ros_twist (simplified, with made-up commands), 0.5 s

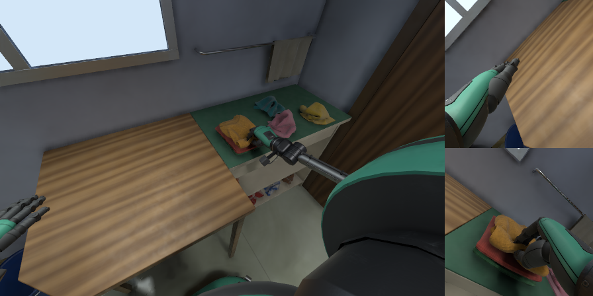R 526 -429 844, 58 2 -81, 81 3 58, 2, tips 10 39 123, 21 55 126, 4 57 127, -13 49 122, -28 50 109. L 434 291 892, 20 -4 -98, -94 25 -21, 29, tips 56 -104 74, 27 -144 97, 4 -153 102, -18 -145 97, -40 -122 85. Base. Head -29 43. Camera 97 -39 1374, 60 -35 -72, -48 -88 3

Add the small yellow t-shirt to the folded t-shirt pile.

right_twist: {linear: {x: 0.001, y: 0.002, z: 0.016}, angular: {x: 0.00, y: 0.00, z: 0.00}}
right_gripper: {position: 0.000}
right_thumb: {thumb_x: 0.000, thumb_y: 0.000, thumb_z: 0.000}
right_index: {index_x: 0.000, index_y: 0.000, index_z: 0.000}
right_middle: {middle_x: 0.000, middle_y: 0.000, middle_z: 0.000}
right_ring: {ring_x: 0.000, ring_y: 0.000, ring_z: 0.000}
right_little: {little_x: 0.000, little_y: 0.000, little_z: 0.000}
left_twist: {linear: {x: 0.000, y: 0.000, z: 0.000}, angular: {x: 0.00, y: 0.00, z: 0.00}}
left_gripper: {position: 0.029}
left_thumb: {thumb_x: 0.000, thumb_y: 0.000, thumb_z: 0.000}
left_index: {index_x: 0.000, index_y: 0.000, index_z: 0.000}
left_middle: {middle_x: 0.000, middle_y: 0.000, middle_z: 0.000}
left_ring: {ring_x: 0.000, ring_y: 0.000, ring_z: 0.000}
left_little: {little_x: 0.000, little_y: 0.000, little_z: 0.000}
cmd_vel: {linear: {x: 0.000, y: 0.000}, angular: {z: 0.000}}
head: {pan: 0.00, tilt: 0.00}
